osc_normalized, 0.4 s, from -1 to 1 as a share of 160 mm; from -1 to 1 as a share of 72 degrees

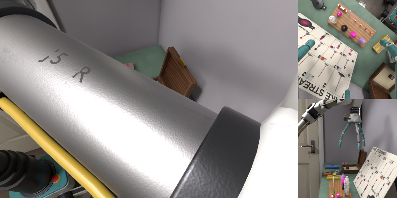R 588 -425 282, 0 0 -100, 0 100 0, 175, tips 0 -96 200, 83 48 200, -83 48 200. Base. Camera 478 -404 645, 25 47 -85, 90 -44 1

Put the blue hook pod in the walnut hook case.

[-0.003, 0.001, -0.003, 0.000, 0.000, 0.000, -1.00, 0.000, 0.000, 0.000, 0.000, 0.000, 0.000, 0.000, 0.000, 0.000, -0.021, -0.004, 0.010]
